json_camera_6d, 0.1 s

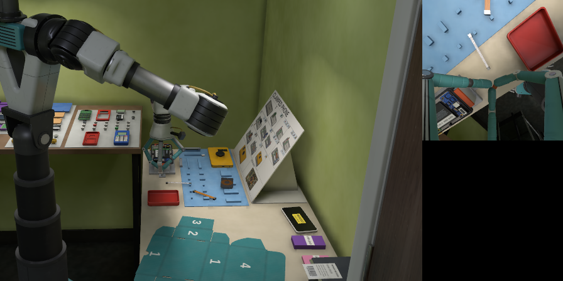R -173 121 1839, -4 92 39, -88 15 -46, 6, tips 0 -8 166, 10 4 167, -9 4 167. Base. Camera 1677, 4 -92 -39
{"arm": {"position": [-0.173, 0.121, 1.839], "rotation": [0.480, 0.364, -0.798, -0.876, 0.153, -0.457], "gripper": 0.006, "thumb": [0.000, -0.008, 0.166], "index": [0.010, 0.004, 0.167], "middle": [-0.009, 0.004, 0.167]}, "base": [0.000, 0.000, 0.000]}

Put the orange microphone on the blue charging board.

{"arm": {"position": [-0.168, 0.097, 1.880], "rotation": [0.307, 0.389, -0.869, -0.951, 0.085, -0.298], "gripper": 0.002, "thumb": [0.000, -0.008, 0.166], "index": [0.006, 0.003, 0.165], "middle": [-0.006, 0.004, 0.166]}, "base": [0.000, 0.000, 0.000]}
